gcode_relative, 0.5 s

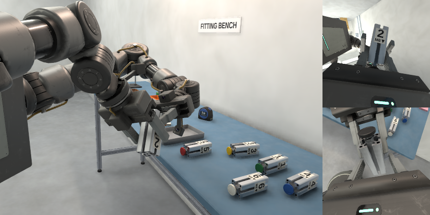R 467 202 194, 33 52 -79, 94 -17 28, 70. L 464 226 221, -13 -98 -14, 95 -17 27, 40. Camera 692 -336 419, -34 91 -26, 94 35 2

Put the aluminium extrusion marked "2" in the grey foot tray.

T1 G91 G1 X-37.6 Y-66.6 Z72.4
T2 G91 G1 X-2.6 Y103.4 Z-39.6 A22.3 B-15.3 C4.4 S29.9
